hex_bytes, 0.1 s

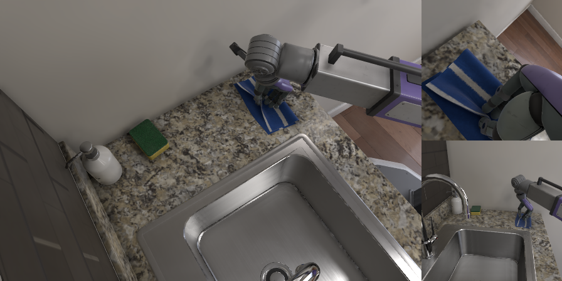R 111 769 494, -26 95 -20, 76 33 57, 6, tips 15 37 122, 21 57 122, 4 59 123, -13 59 119, -28 59 108. Camera 1709, -3 90 43, 100 4 0

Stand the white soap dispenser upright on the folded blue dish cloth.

8067CF80280B8017FFE008027E980080180F8067FE80C7FC800817805800814801
